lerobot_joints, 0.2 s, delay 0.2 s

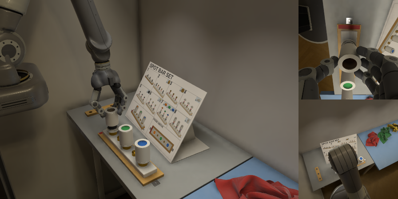R joints -20 25 -16 142 -9 15 2, 392 -15 147, 3 -14 -99, 100 6 2, 48, tips 0 -34 176, 30 27 177, 0 37 179, -30 27 177. Torso joints 868. Camera 76 -922 664, 43 78 -45, 87 -49 -2
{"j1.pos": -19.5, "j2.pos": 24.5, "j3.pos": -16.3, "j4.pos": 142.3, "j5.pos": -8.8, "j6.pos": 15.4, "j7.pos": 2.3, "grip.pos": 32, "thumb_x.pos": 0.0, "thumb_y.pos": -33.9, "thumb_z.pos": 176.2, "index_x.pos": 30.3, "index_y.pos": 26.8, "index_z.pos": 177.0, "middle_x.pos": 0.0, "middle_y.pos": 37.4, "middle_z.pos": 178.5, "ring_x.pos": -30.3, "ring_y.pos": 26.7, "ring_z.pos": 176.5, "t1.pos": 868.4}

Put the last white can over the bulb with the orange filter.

{"j1.pos": -18.9, "j2.pos": 26.4, "j3.pos": -15.7, "j4.pos": 142.1, "j5.pos": -8.0, "j6.pos": 13.4, "j7.pos": 2.7, "grip.pos": 22, "thumb_x.pos": 0.0, "thumb_y.pos": -26.0, "thumb_z.pos": 174.2, "index_x.pos": 30.3, "index_y.pos": 26.6, "index_z.pos": 177.0, "middle_x.pos": 0.0, "middle_y.pos": 23.5, "middle_z.pos": 175.5, "ring_x.pos": -30.3, "ring_y.pos": 26.8, "ring_z.pos": 176.5, "t1.pos": 868.4}
